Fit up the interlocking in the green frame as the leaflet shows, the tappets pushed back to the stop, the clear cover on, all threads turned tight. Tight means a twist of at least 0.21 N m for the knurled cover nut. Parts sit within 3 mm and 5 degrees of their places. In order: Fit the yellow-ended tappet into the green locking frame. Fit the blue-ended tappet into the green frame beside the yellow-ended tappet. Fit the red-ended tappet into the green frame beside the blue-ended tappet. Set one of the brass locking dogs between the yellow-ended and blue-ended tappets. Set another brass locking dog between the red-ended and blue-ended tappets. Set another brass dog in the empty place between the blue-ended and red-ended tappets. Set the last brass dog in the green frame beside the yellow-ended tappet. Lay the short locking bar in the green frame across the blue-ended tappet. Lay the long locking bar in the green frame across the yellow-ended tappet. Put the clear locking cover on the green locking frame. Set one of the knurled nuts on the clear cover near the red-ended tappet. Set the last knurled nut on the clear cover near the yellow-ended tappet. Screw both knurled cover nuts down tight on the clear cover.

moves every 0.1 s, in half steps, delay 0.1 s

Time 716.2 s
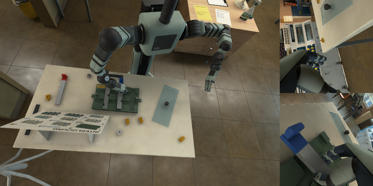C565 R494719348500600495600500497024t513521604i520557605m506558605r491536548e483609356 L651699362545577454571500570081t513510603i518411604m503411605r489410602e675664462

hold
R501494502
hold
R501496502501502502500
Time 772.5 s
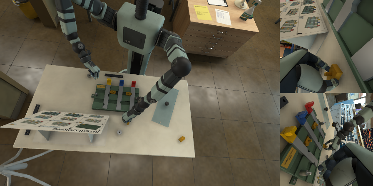C565 R458699358499589455594485468000t518537568i515538604m505536562r492534556e425599414 L508727299506594466596504528011t513477604i514445605m505462553r491464547e563624341

R621522471506454478500
R615542471506460482500
R611556472504466484500i499503501
R603560478501472488500
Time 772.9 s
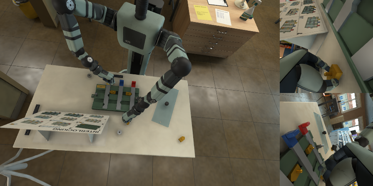C565 R481706352521590462597475494000t518537568i515538604m505536562r492534556e428608400 L508727299506594466596504528011t513477604i514445605m505462553r491464547e563624341

R588556480501478490500i500501501
R559546488501484492500i500501500
R535536495i500501500
R512520499498496498500
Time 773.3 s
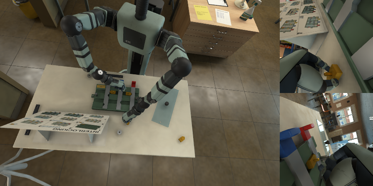C565 R497717349533589467594468508000t517537568i515539604m505536562r492534556e435623385 L509727299506594466596504528011t513477604i514445605m505462553r491464547e564623341

hold
R498500502500500500500
R500498502
hold
hold
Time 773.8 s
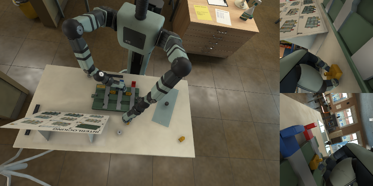C565 R498719348533588467594468509000t517537568i515540604m505536562r492534556e436626383 L509727299506594466596504528011t513477604i514445605m505462553r491464547e564623341

R500504502
R502508500 Lt502488497
R504510500
R504510498
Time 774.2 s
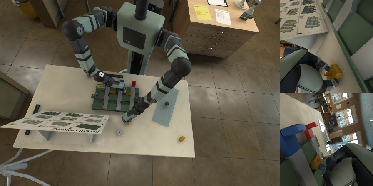C565 R498720348533588467594468509000t517537568i515540604m505536562r492534556e436627383 L509727299506594466596504528011t513477604i514445605m505462553r491464547e564623341

R502510500
R502510500
R502510502
R504510502
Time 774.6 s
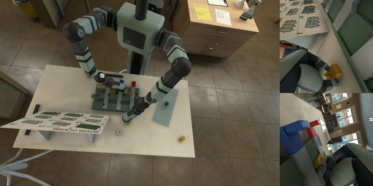C565 R499723348533588467594468509000t517537568i515540604m505536562r492534556e437630382 L509727299506594466596504528011t513477604i514445605m505462553r491464547e564623341

R504508502
R504506502
R506502501
R508500501
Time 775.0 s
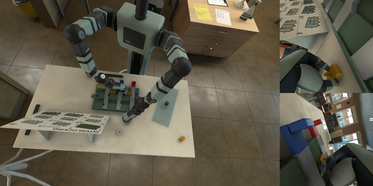C565 R500725348533589467594468509000t517537568i515540604m505536562r492534556e437631381 L509727299506594466596504528011t513477604i514445605m505462553r491464547e564623341

R508500503
R506500503i499503501
R502496502
R496494502
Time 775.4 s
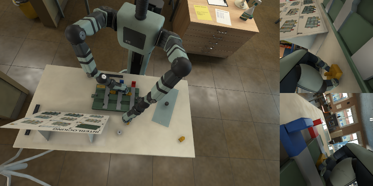C565 R501725347533589467594468509000t517537568i514540604m505536562r492534556e438631380 L509727299506594466596504528011t513477604i514445605m505462553r491464547e564623341

R494490503
R496488504
R498488502i501497499
R500488502
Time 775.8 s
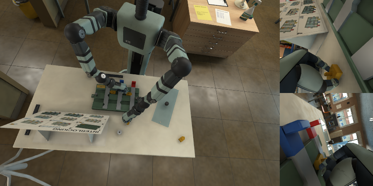C565 R500723347533588467594468509000t517537568i514542605m505536562r492534556e438629381 L509727299506594466596504528011t513477604i514445605m505462553r491464547e564623341

R500488502i500498500
R498486504
R498486504
R498488502
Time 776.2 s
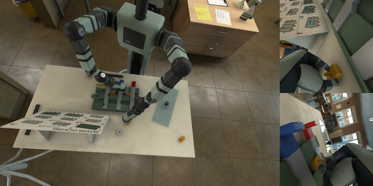C565 R500720348533588467594468509000t517537568i514541605m505536562r492534556e437628382 L509727299506594466596504528011t513477604i514445605m505462553r491464547e564623341

R500492502
hold
hold
hold
R488480501498504502500 L499476506500504500500
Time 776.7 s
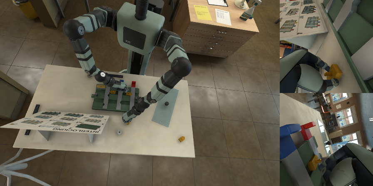C565 R500719348533588467594468509000t517537568i514541605m505536562r492534556e437626383 L509727299506594466596504528011t513477604i514445605m505462553r491464547e564623341

R472460499498508504500 L497456512498514500500
R440444496497516506500 L493448529498540500500
R412438492499524508500 L491454549500566498500e527480511
R396436490497530512500 L489460555500580498500
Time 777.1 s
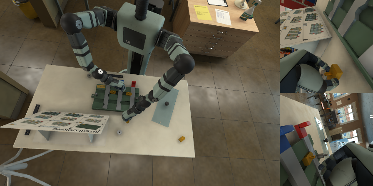C565 R494712347529589464595470503000t517537568i514541605m505536562r492534556e435619387 L508721301502594465599504515011t514477604i514445605m505462553r491464547e566618344

R392442492497532514500 L489468551500584498500
R388458495494536516500 L490480545500586498500
R386474499494540518500 L492488541500584500500
R383488509492544519500 L492496539500584500500
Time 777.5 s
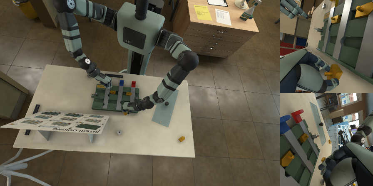C565 R471701345511590457596479481000t517537568i514541605m505536562r492534556e428606402 L505714312483594470590502456011t514477604i514445605m505462553r491464547e568616345

R382496519492546521500 L492498537500584500500
R383500531490544523500 L490500537502584500500
R386500541490542523500 L490502541502582498500
R390500554490540521500 L490508543502578498500
